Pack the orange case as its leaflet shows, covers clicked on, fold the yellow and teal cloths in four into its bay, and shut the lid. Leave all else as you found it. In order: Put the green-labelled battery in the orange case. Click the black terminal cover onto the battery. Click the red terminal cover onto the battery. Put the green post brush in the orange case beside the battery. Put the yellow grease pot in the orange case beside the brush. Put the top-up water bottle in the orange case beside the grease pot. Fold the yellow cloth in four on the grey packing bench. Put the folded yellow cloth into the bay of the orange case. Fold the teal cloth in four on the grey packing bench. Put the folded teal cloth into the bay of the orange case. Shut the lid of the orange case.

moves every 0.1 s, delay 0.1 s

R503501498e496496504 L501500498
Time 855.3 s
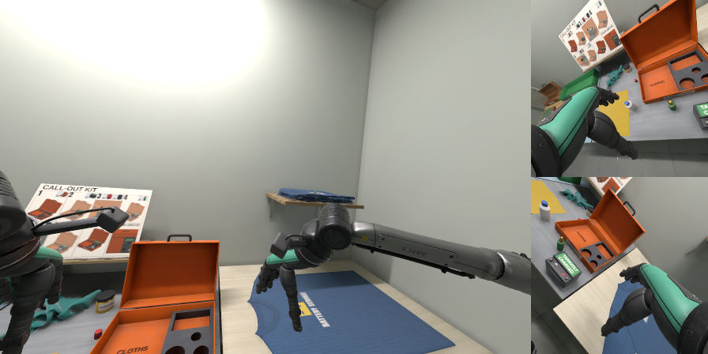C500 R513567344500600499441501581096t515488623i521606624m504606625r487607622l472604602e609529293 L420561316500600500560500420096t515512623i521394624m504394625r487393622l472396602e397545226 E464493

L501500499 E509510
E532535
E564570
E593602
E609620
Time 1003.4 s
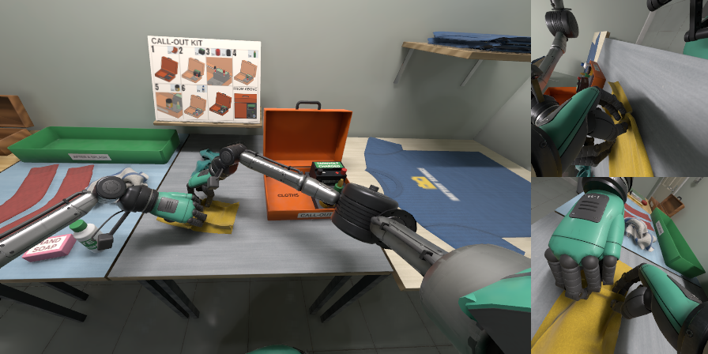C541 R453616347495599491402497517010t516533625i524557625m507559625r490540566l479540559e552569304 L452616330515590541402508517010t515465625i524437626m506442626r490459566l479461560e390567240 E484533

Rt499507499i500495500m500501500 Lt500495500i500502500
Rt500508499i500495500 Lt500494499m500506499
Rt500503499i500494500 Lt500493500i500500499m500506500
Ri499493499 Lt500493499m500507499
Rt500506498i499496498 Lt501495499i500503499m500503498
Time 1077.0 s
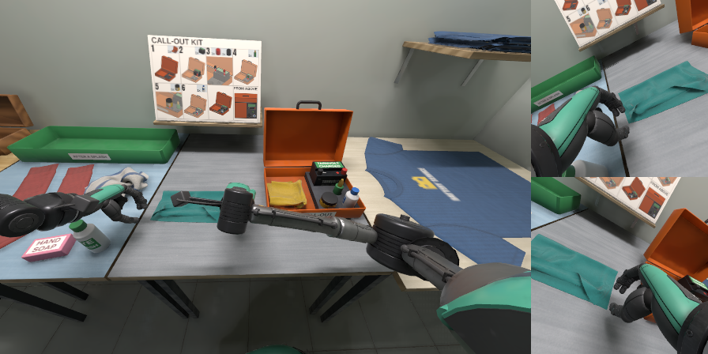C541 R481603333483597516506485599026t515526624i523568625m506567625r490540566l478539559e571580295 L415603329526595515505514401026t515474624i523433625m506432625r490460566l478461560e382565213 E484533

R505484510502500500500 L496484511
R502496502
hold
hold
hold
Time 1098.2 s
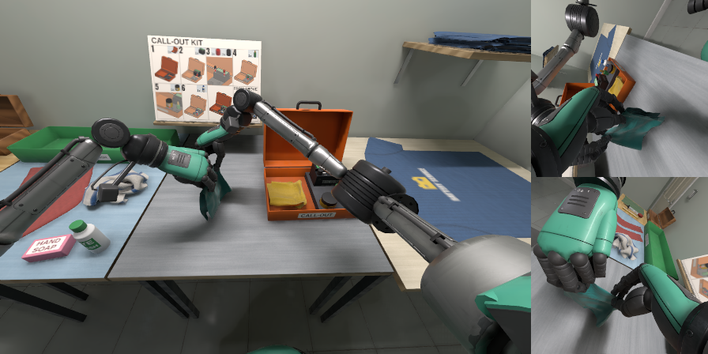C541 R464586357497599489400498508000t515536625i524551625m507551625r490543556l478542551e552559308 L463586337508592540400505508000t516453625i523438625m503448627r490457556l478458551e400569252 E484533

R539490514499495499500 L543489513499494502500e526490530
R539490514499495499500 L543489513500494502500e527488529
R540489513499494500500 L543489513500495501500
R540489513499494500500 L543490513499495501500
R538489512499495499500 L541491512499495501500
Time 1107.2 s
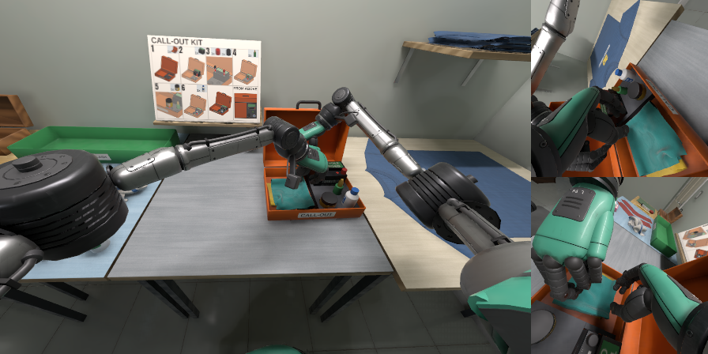C541 R533590372500599486400499493022t515528624i524565626m507566625r490540566l479539560e582557304 L535590352498593537400501493022t515472625i523435626m506434626r490460566l479461559e446541282 E484533

hold
R501497497 L500497497e505507499
R501491496e487492503 L500491497e507510496
R500483497501500500500e483485502 L500483498e510507493
R499477496e480479501 L500477498501500500500e513501491
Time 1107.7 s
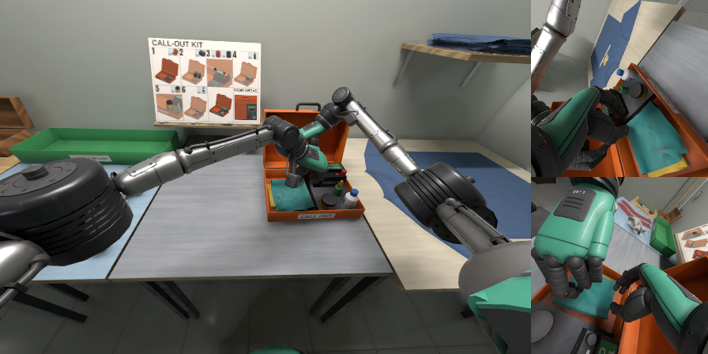C541 R533589373500599486400499493022t515528624i524565626m507566625r490540566l479539560e581557304 L535590353498593537400501493022t515472625i523435626m506434626r490460566l479461559e447544282 E484533

R500472496e479472501 L500472497e515495490
R500473496e480470501 L500473497e515490490
R500477496e481470501 L500477498e514487491
R500481497e482470501 L500480498e514486492
R500481497e482469501 L500480498e514485492
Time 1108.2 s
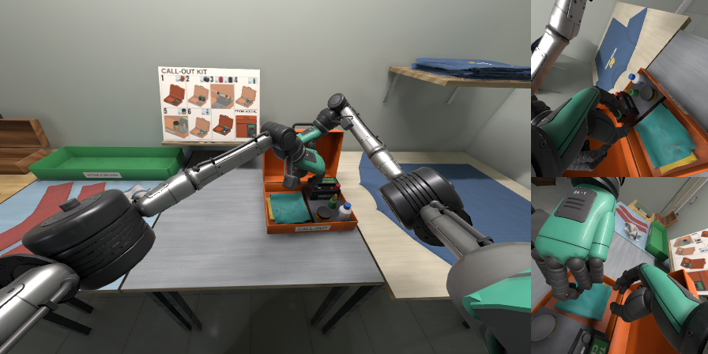C538 R532589378500599487400499493022t515528624i524565626m507566625r490540566l479539560e574559308 L533589358498592538400501493022t515472625i523435626m506434626r490460566l479461559e450553282 E484533

R500479496e482467502 L499479498e514483492
R500478495e482465502 L500478498e515481492
R500478496e482463502 L500477497e515480492
R500479496500500501500e481462502 L500478498e515480493
R500480495e481463502 L499481498e515481493
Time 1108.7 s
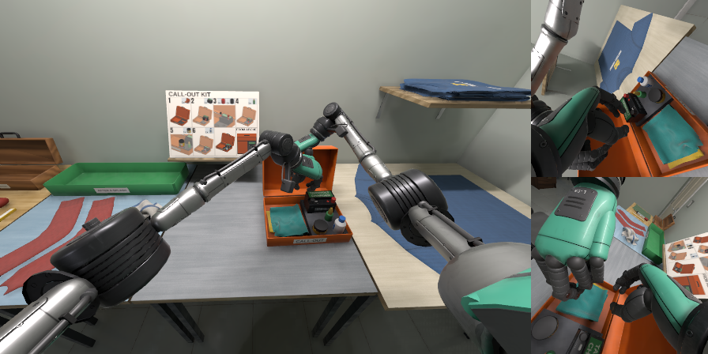C536 R530591382500599487400499493022t515528624i524565626m507566625r490540566l479539560e568559311 L532591362498593538400501493022t515472625i523435626m506434626r490460566l479461559e453558283 E484533

R499485495500499500500e481463502 L499486498499500500500e516482492
R499493495e483472503 L499492498e514489494
R500499495500500500500e487483503 Le511496497
hold
hold
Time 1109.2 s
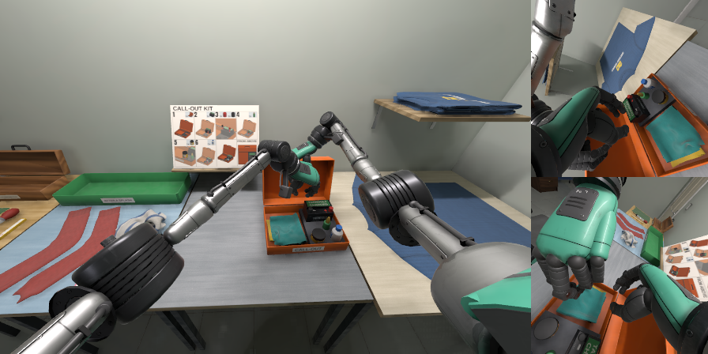C535 R530595384500599486400498492022t515528624i524565626m507566625r490540566l479539560e563557313 L531595365498593537400501493022t515472625i523435626m506434626r490460566l479461559e457562281 E484533

hold
hold
R502483500501510501500t500497500i500503500m500503500 L478498491499493499500e474503501
R504468506502519503500t500495500i500505500m500505500 L457498484497487497500e444505500
R505460510503525504500 L442499480495484496500e430502496
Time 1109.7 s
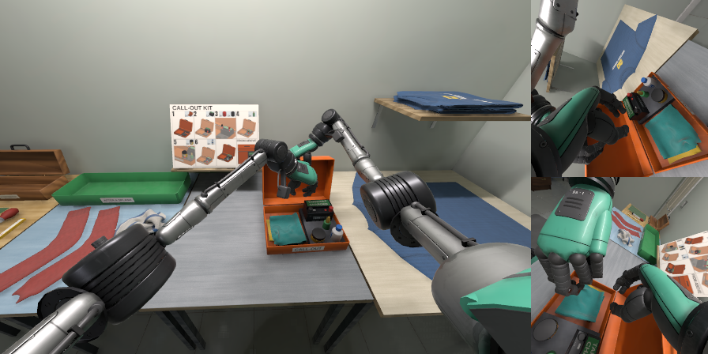C535 R530591385498599487400498501025t515527624i524567626m507567625r490540566l479539560e564558312 L526595363497593536401501487022t515472624i523435626m506434626r490460566l479461559e453562281 E484533

R504465512503525504500 L442498479495484496500e438501491
R505473513503525504500 L443498480495483497500e447505486
R507483514503525504500 L445499480495483497500e454510481
R507490513503524504500 L445499481494483497500e460513477
R507494512503524504500 L444499481494483497500
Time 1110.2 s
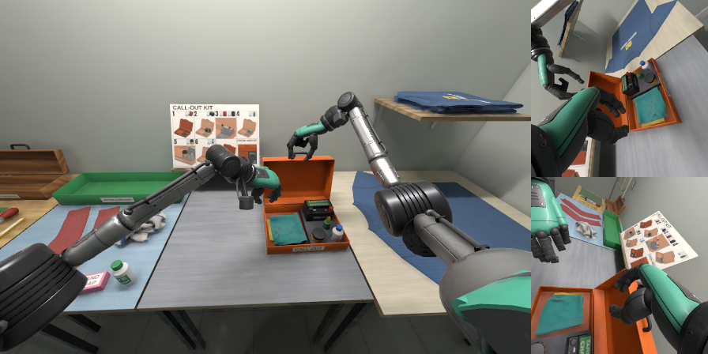C535 R532577394487599495410490542032t515523624i524570626m507571625r490540566l479539560e571561310 L498594353494596528409506460022t515472624i523435626m506434626r490460566l479461559e422566275 E484533

R505496512503524504500 L443498481495483497500
R505499513503525504500 L443498481495483497500
R506499513503525504500 L443498481495483496500
R506500514503525504500 L443499481495483496500
R506500514503524504500 L443499480495484497500
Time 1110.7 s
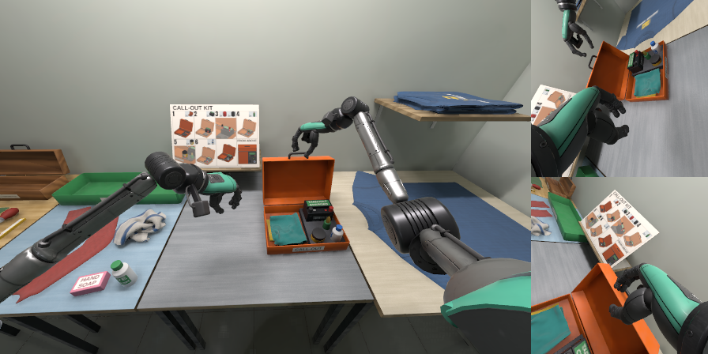C535 R535576402480598506437482575032t515523624i524570626m507571625r490540566l479539560e575568306 L470593344494598518425507435022t515472624i523435626m506434626r490460566l479461559e402570261 E484533

R505500514503524504500 L444499480494484497500
R505500514503524503500 L444499481494483497500
R505501515503524503500 L444499481495483497500
R506500517503525504500 L444500481495484497500e479488469
R506501518503524504500 L444500481495484497500
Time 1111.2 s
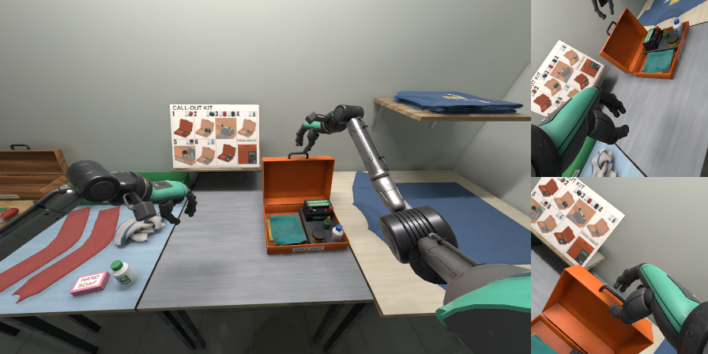C535 R537576410480596518470476592032t515523624i524570626m507571625r490540566l479539560e575572304 L445593336496600509445505417022t515472624i523435626m506434626r490460566l479461559e388568242 E484533

R504507516503518503500 L444499481495484497500
R501513512502512501500 L448499482495485497500
R500511505 L466499488497490498500
R500504501500502500500
hold
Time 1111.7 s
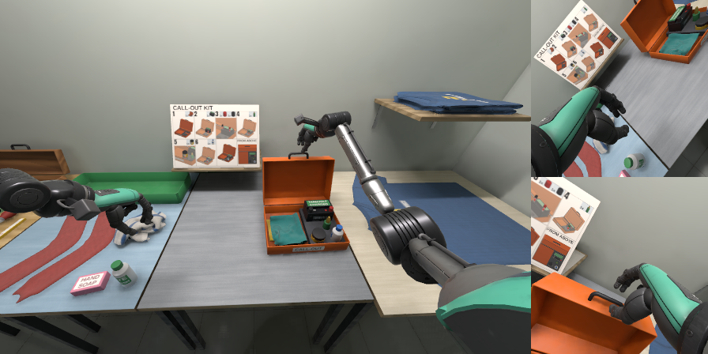C535 R539579418482595527497472596032t515523624i524570626m507571625r490540566l479539560e571574305 L419592327501600501468501405022t515472624i523435626m506434626r490460566l479461559e379561226 E484533

R501500498
hold
hold
hold
R501499497
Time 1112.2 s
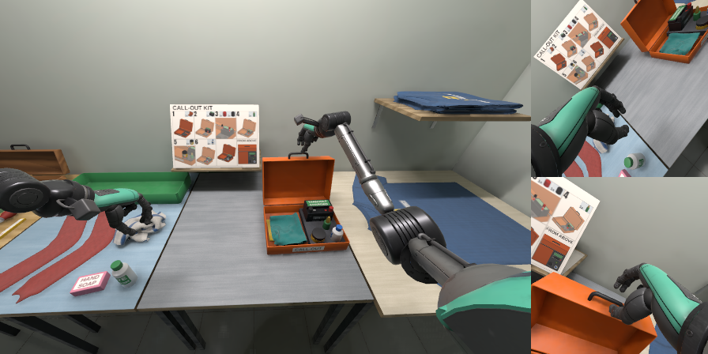C535 R539579418482595527498473596032t515523624i524570626m507571625r490540566l479539560e571574305 L419592327500600501468501405022t515472624i523435626m506434626r490460566l479461559e379560226 E484533

hold
hold
hold
R498508501t500503500i500496500m500497500
R496516503i500498500m500499500
R495521505t501508499i499495499m500496499r500500499l500500499
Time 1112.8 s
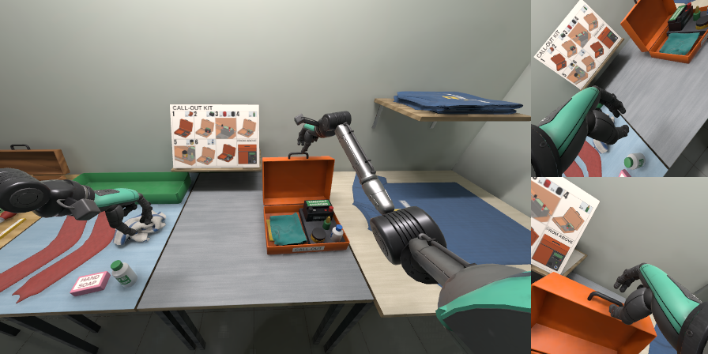C535 R539580418482595527498472596031t515524624i524570626m507570625r490540566l479539560e571574305 L419592327500600501467501405022t515472624i523435626m506434626r490460566l479461559e379560226 E484533

R496520504t500499500i500499500m500499500r500500501l501500500
R497513502t500505499i500496499m500497499r500500499l500500499
Rt500499501i500500501m500499501r500500501l500500501
Rt500503500i500498500m500498500r499500500l500501500
Rt501508498i499496499m500496499r500500498l500501498
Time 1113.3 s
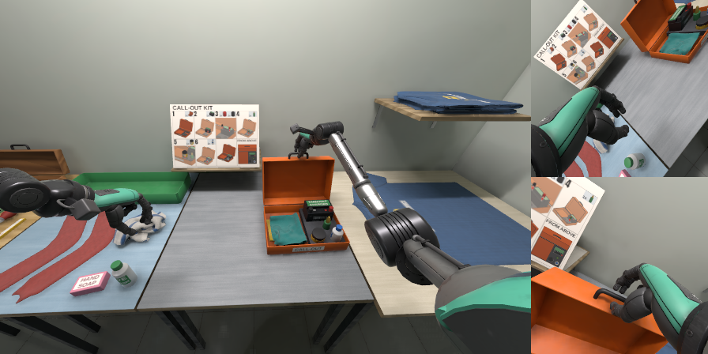C535 R537587421482595526498473596022t515529624i524565625m507566625r490540565l479539559e569575304 L419592327500600501467501405022t515472624i523435626m506434626r490460566l479461559e379560226 E484533

Rt500499500i500501500m499500500r500500501l501500500
Rm500501500r500500501l500499501
hold
R502500498
hold
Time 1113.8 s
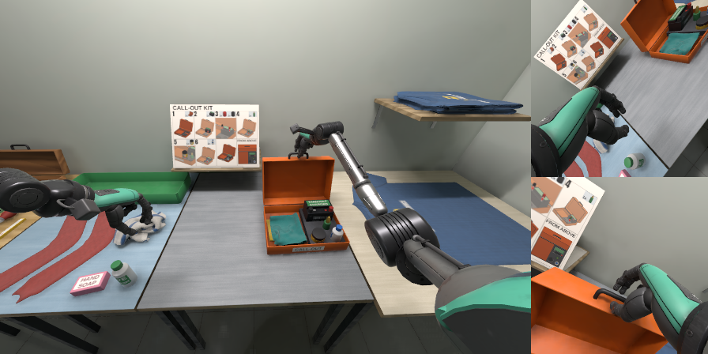C535 R537587421482595527498473596022t515528624i523566626m506566625r490540566l479539560e569575304 L419592327500600501467501405022t515472624i523435626m506434626r490460566l479461559e379560226 E484533

R501500498
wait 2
Rt500504501i500494500m500496501
hold
Rt500505500i500494500m500495500
Rt500506500i500494500m500494500
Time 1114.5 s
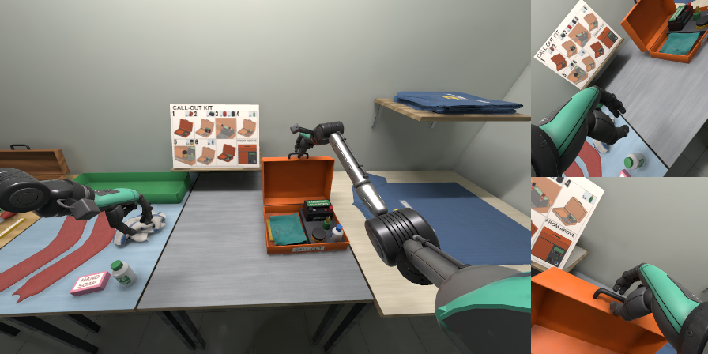C535 R537587421482595527498473596017t515530625i524562626m506563626r490540566l478539560e569575304 L419592327500600501467501405022t515472624i523435626m506434626r490460566l479461559e379560226 E484533

Rt500506500i500494500m500494500
Rt500505500i500493500m500494500
Rt500501499i500498499
Rt500506498i499496498m500497498r500500499l501500499
Rt501510496i499495497m499496497r500500497l501501498
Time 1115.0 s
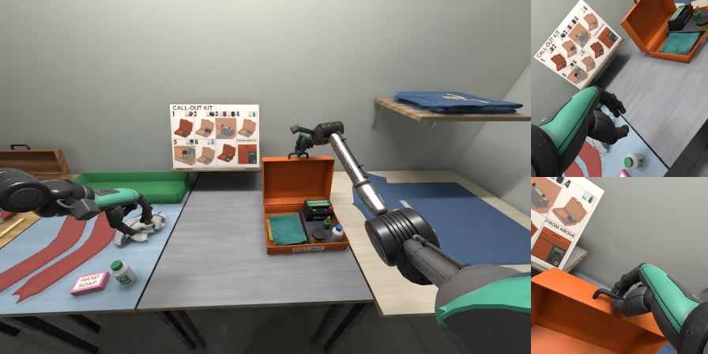C535 R537587421482595527498472596007t515535625i524556627m507557626r490540566l478539560e569575304 L419592327500600501467501405022t515472624i523435626m506434626r490460566l479461559e379560226 E484533

Rt501514496i499493498m499495497l501500497
Rt501513496r500500497l501500497 L500500498
Ri498493498r500500497l501500497
Rr500500497
Ri498493497r500500497l500500498
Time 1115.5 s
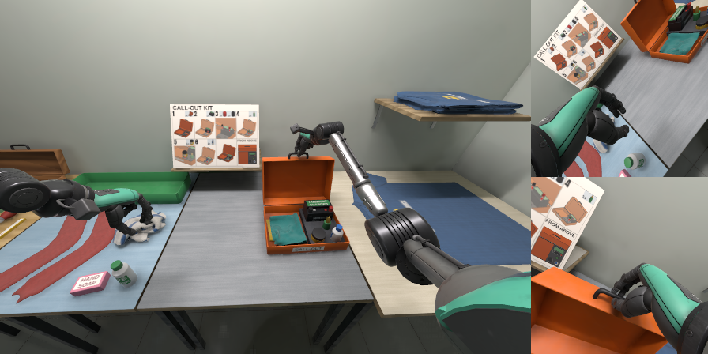C535 R537587421482595527498473596005t515536624i524556626m506557625r490540562l479539556e569575304 L419592327500600501467501405022t515472624i523435626m506434626r490460566l479461559e379560226 E484533

Rr500500497l500500498
R501500496
R502497487r500501497l500501498
R502494477501501500500
R503492467
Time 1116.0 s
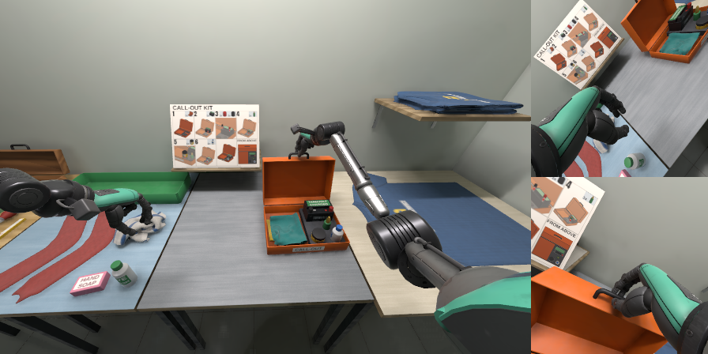C535 R537587419482595527498472596005t515536624i524556626m506557625r490540559l479539553e570576303 L419592327500600501467501405022t515472624i523435626m506434626r490460566l479461559e379560225 E484533

R503493461501500500500r500501499l500501499
R504495455501500500500
R504498451
R504502447501500500500t502512496r499501499l500501499
R504507445
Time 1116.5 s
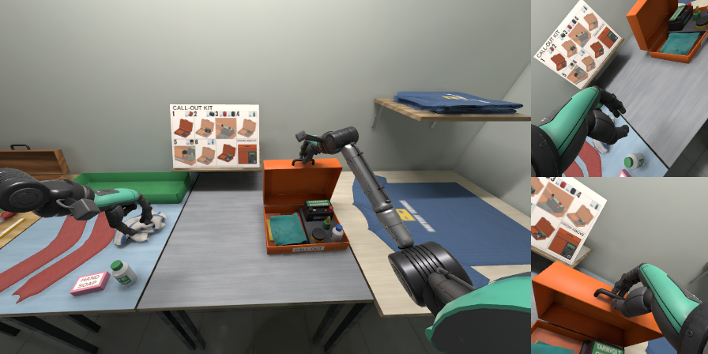C535 R539584398482594530499470595005t515536625i524556625m506557625r490542557l478541552e580586292 L419592327500600501467501405022t515472624i523435626m506434626r490460566l479461559e379560226 E484533

R504513443501500501500
R504519443
R504525444501500500500
R504530446
R503536450501500500500
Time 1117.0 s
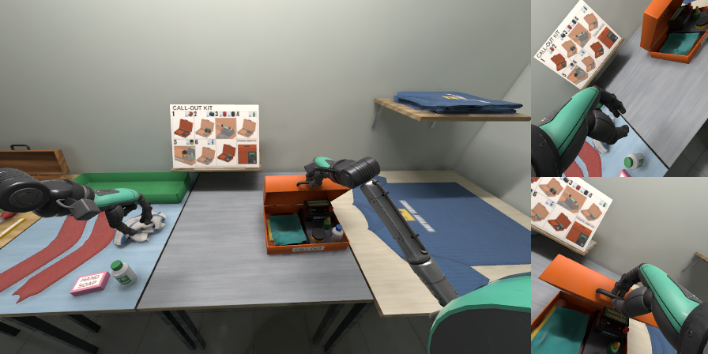C535 R540590373482593532500467594005t514535625i524555625m506557625r490542556l478542551e590596270 L419592327500600501467501405022t515472624i523435626m506434626r490460566l479461559e379560226 E484533

R503541454501500500500
R503545458504500500500
R502547463507501501500i499496499r500501500
R502548469509501501500
R502547474510501501500
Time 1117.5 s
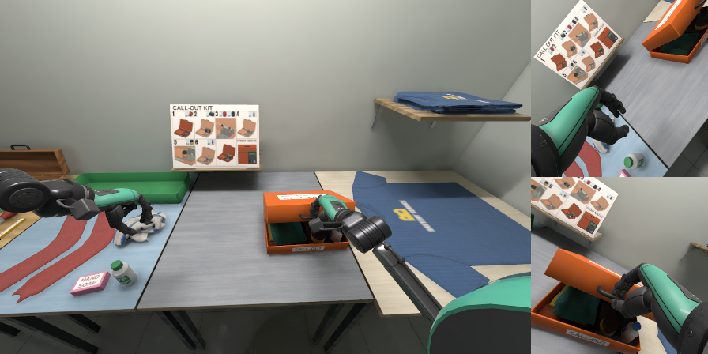C535 R542612350482590540501459591005t514535625i523554625m506556625r490543556l478542551e593601238 L419592327500600501467501405022t515472624i523435626m506434626r490460566l479461559e379560226 E484533

R501546480510502501500t503514495i500497499
R501543484509502501500
R501537489508501500500
R500532492507501500500
R500524495505501500500t501508498i499500500m500498499l501500501
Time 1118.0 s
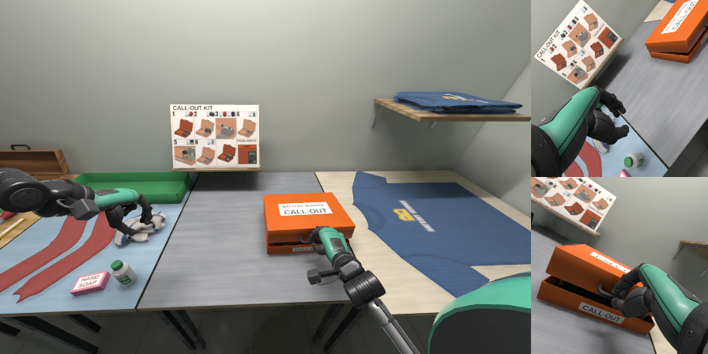C535 R543630342482583553503447585003t515536624i524553625m506556625r490543556l478542551e581601215 L419592327500600501467501405022t515472624i523435626m506434626r490460566l479461559e379561226 E484533

R500518497503501501500r500499502l501499502
R500516498502500501500
R500517499t501506498i500497499m500495498r500499502l500499502
R500514500
R500514500
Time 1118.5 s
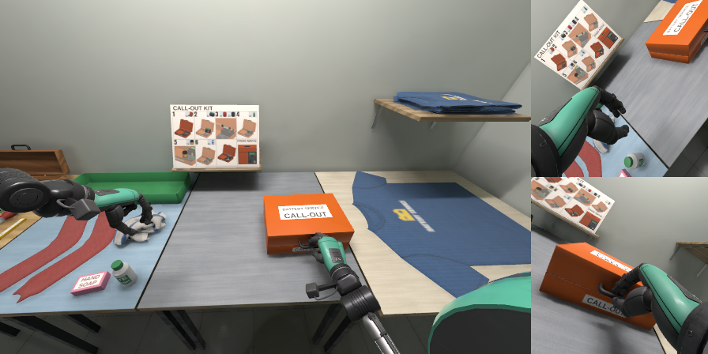C535 R543637341482578559504440580004t515539623i524557626m506559626r490542558l478541553e573602211 L419592328500600501467501405022t515472624i523435626m506434626r490460566l479461559e379561226 E484533

R500513500i498493498
Rt501505499i498490497m499491497r500500499l501500499
R500504499t502506499i497488496m499489496r500501498l501501499
R501497498t501504499l500501498
R501494497i498489496m500494497r500501498
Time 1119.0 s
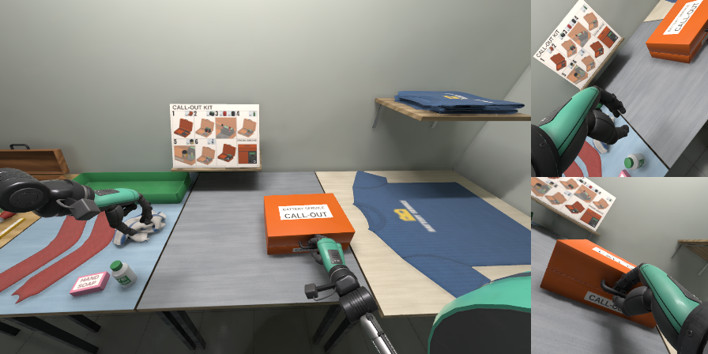C535 R543639341482579558504442581000t516542623i524557626m506556625r490542558l479541552e572602210 L419592327500600500467500405022t515472624i523435626m506434626r490460566l479461559e379560225 E484533

R500493497i498490496
R500493497500500500500t501505498
Rm499495497
hold
hold
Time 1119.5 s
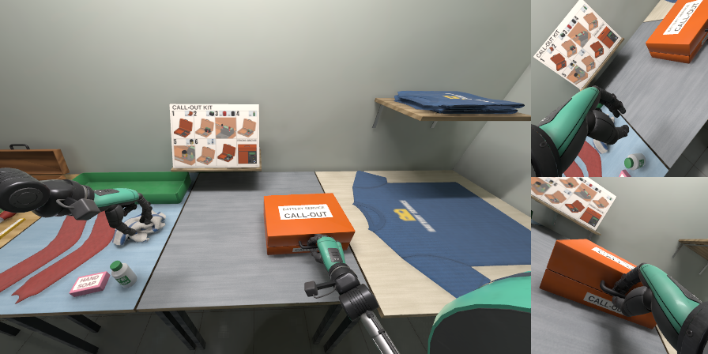C535 R542638341482580557504443582000t516540623i524556626m506556625r490543556l478542551e573602210 L419592327500600500467500405022t515472624i523435626m506434626r490460566l479461559e379560225 E484533

hold
R501496496
R501501495
R501507495
R501509495501500500500
R501510495t500503499
Ri498490497
